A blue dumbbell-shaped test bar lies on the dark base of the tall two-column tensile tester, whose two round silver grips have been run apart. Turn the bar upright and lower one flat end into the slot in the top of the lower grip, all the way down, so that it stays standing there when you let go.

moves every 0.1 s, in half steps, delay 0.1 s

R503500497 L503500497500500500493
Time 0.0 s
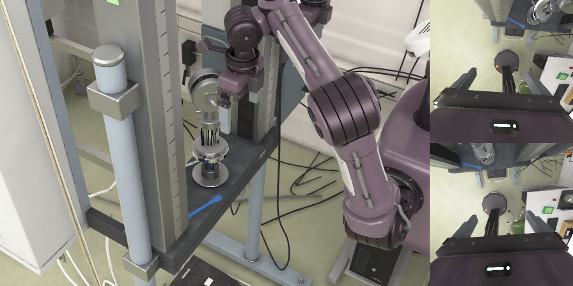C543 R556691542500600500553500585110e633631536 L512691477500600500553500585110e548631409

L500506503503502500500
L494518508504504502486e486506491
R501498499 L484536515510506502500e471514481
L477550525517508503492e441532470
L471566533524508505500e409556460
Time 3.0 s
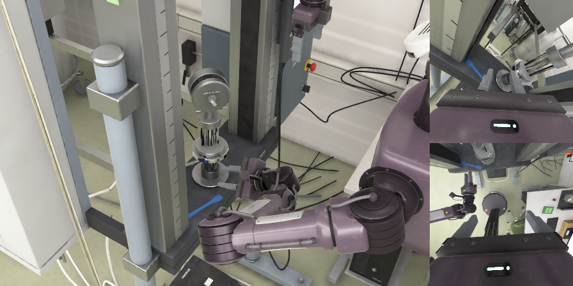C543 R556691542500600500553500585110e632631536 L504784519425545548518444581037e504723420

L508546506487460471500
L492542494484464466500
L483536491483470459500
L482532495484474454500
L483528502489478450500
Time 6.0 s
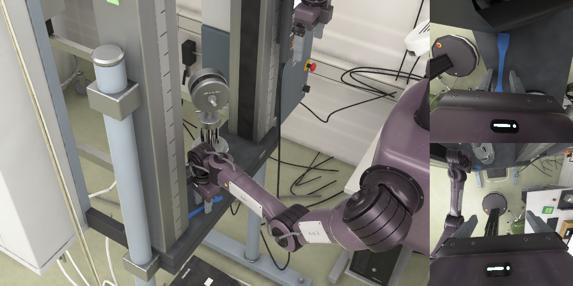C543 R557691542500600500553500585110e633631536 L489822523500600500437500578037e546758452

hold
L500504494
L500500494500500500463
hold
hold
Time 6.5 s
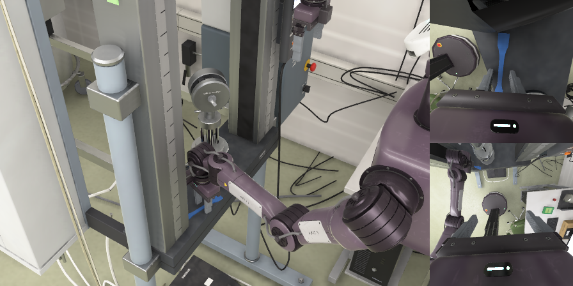C543 R556691543500600500553500585110e632631536 L489822523500600500437500578036e546758452

hold
hold
hold
hold
hold
hold
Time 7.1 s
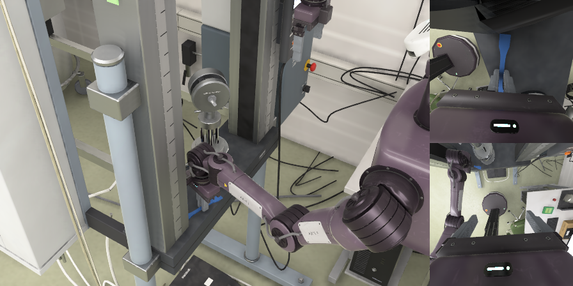C543 R556691542500600500553500585110e633631536 L489822522500600500437500578010e546758452

hold
L501486499
L503470500500502503500
L508452506498506507500
L518436513497510511500
L533426526495518521500
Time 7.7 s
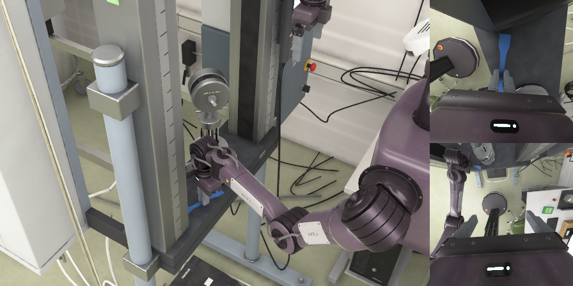C543 R556691543500600500553500585110e633631536 L490815524496600499440498580010e546759451

L553426535494526528500
L574436537495532530500
L584444533495534530500
L590448525498536530500
L586446515502540531500
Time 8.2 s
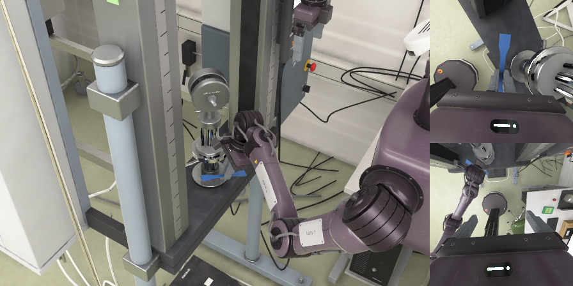C543 R556691543500600500553500585110e633631536 L508796534469595500466489593010e545761447

L555434497510538534500
L517414483517536536500
L485396478519534532500
L468386481519532529500
L471380489519534529500
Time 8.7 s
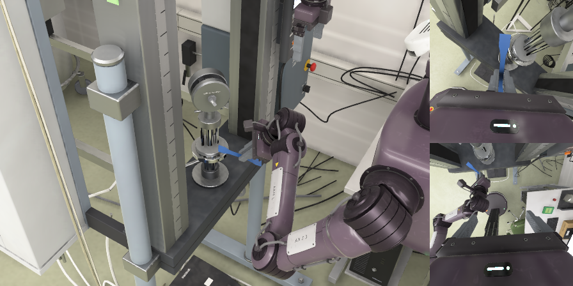C543 R556691542500600500553500585110e632631536 L516774532445579527507472596010e534760434

L482378498515536530500
L484376501515534533500
L481378507517534536500
L478380515517534536500
L477380522516536537500
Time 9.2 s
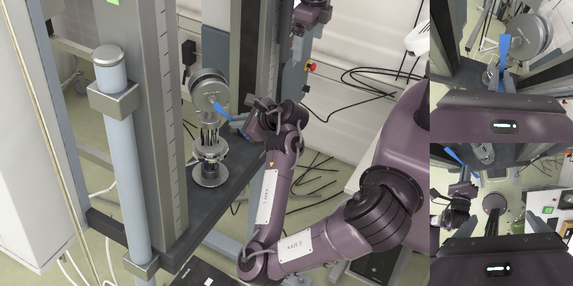C543 R556691543500600500553500585110e633631536 L510740533438554558547467581010e525756425

L477384528517536539500e507506504
L478388532519538540500e508506512
L479392533519538540500
L478400535517538539500
L473414542515540536500
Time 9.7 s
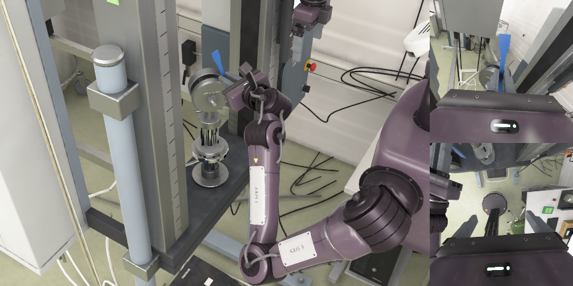C543 R556691542500600500553500585110e632631536 L503709542450520584582481553010e527757427

L469436546511542531500
L469468546506534524500
L471498545505524517500
L479512536504514510500
L491516525501506504500
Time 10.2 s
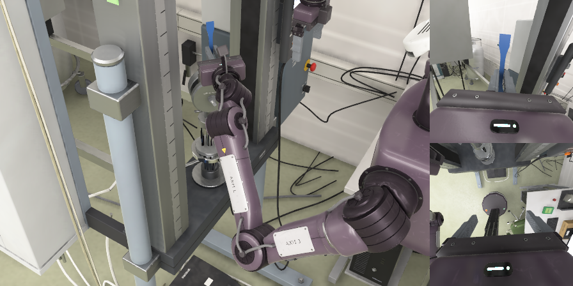C543 R556691542500600500553500585110e632631536 L494699555476504597597499524010e523751433

L500510511
hold
hold
hold
R500500497
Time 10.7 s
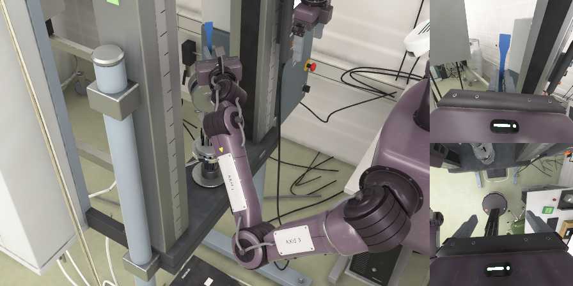C543 R556691542500600500553500585110e633631536 L494701557478504597597500522010e523751434

hold
L502498496
L503496494
hold
hold
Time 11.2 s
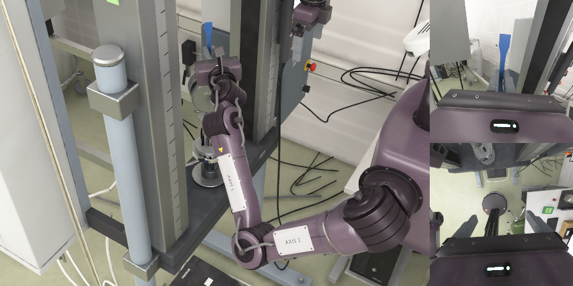C543 R556691542500600500553500585110e633631536 L494701557477504597597500523010e523751434

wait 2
L500500497
L499504499499500499500
L499508499
L500508497
L502510496
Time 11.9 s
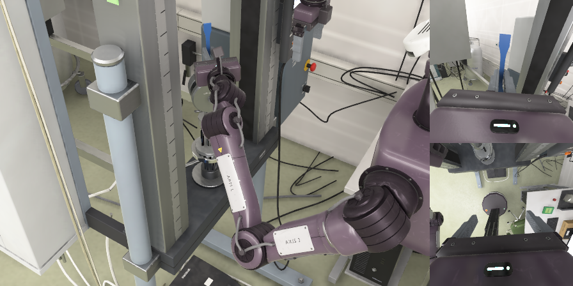C543 R556691542500600500553500585110e633631536 L493702557477505597597500523010e523751434

L503510497
L503508497
L502508496
L503508497
L501510499
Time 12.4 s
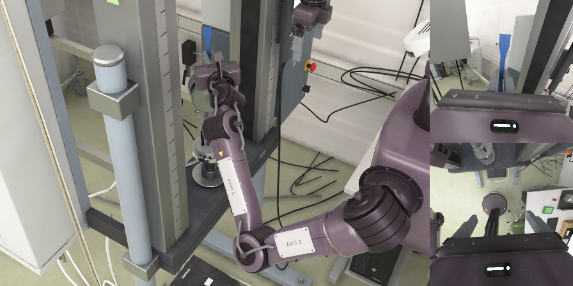C543 R556691542500600500553500585110e633631536 L493705557477505597597500523010e524752433

L501508499
L501508499
L503508497
L502508496
L502508496
